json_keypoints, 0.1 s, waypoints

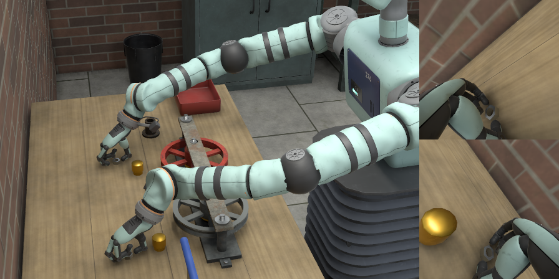R 722 -187 -2, 0 0 -100, 96 30 0, 20, tips 13 16 91, 14 61 92, 5 36 62. L 726 195 -1, 1 -1 -100, -93 -36 0, 19, tips 14 -17 91, 14 -61 92, 5 -37 62. Base. Camera 767 1246 970, -18 -83 -53, -98 21 0
{"right": {"points": [721.8, -187.1, 118.5, 702.6, -193.2, -1.5, 740.9, -181.4, -1.6], "thumb": [13.3, 16.1, 90.9], "index": [13.7, 61.3, 91.6], "middle": [5.4, 36.2, 62.3]}, "left": {"points": [725.3, 195.6, 119.3, 707.8, 188.0, -0.7, 744.2, 201.8, -0.6], "thumb": [13.9, -17.0, 90.5], "index": [14.0, -60.7, 91.6], "middle": [5.5, -36.5, 62.3]}, "base": [0.0, 0.0, 0.000]}

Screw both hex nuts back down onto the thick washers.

{"right": {"points": [721.9, -187.2, 118.8, 708.0, -191.7, -1.1, 735.8, -183.1, -1.2], "thumb": [14.3, 22.6, 90.0], "index": [14.6, 50.4, 91.6], "middle": [5.4, 36.2, 62.4]}, "left": {"points": [726.0, 195.3, 120.3, 712.6, 190.0, 0.3, 739.2, 199.9, 0.2], "thumb": [14.9, -23.0, 90.6], "index": [15.5, -49.8, 91.7]}, "base": [0.2, -0.3, 0.000]}
